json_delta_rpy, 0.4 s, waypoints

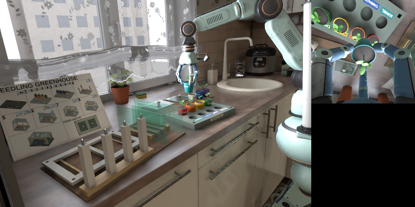R 415 340 189, 1 -1 -100, 14 99 -1, 46, tips 0 -29 146, 27 16 146, -28 16 146. Base. Camera -251 1159 397, 72 -63 -28, -67 -74 -7

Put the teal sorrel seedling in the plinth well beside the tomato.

{"arm": {"position": {"x": -52.6, "y": 47.4, "z": -55.1}, "rotation": {"roll": 0.2, "pitch": 0.0, "yaw": 8.1}, "grip": 0.22, "thumb": {"thumb_x": 0.0, "thumb_y": 7.5, "thumb_z": -2.5}, "index": {"index_x": -9.5, "index_y": -5.5, "index_z": -3.5}, "middle": {"middle_x": 10.5, "middle_y": -5.5, "middle_z": -3.5}}, "base": {"forward": -0.1, "left": 0.2, "turn_left": 0.0}}
